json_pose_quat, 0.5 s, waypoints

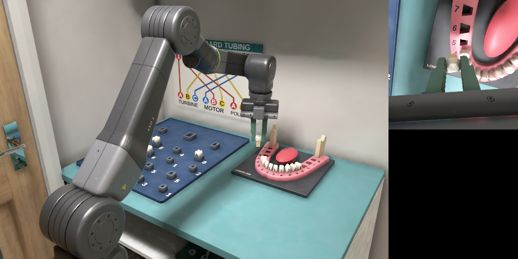R 694 -50 113, -1 0 -100, 38 -93 0, 20. Base. Camera -256 -512 595, 73 55 -40, 59 -81 -4
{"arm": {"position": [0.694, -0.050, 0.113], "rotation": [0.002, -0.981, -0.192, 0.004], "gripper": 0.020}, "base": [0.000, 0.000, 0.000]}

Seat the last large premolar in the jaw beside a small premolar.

{"arm": {"position": [0.706, -0.068, 0.098], "rotation": [0.000, -0.987, -0.158, 0.000], "gripper": 0.000}}
